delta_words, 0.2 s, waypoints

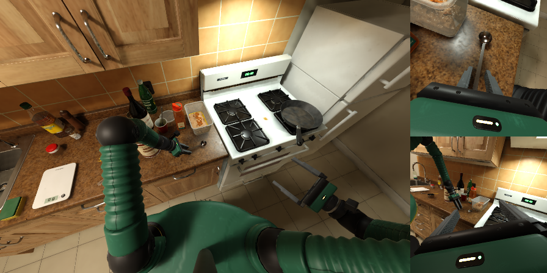R 318 525 192, -68 7 73, 65 -40 64, 110. L -112 777 430, 51 82 26, 45 0 -89, 35. Base. Camera 1704, 0 82 57, 100 0 0

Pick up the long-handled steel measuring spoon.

R right 0 L right 1 up 1 away 1 tipaway 0 B500500500
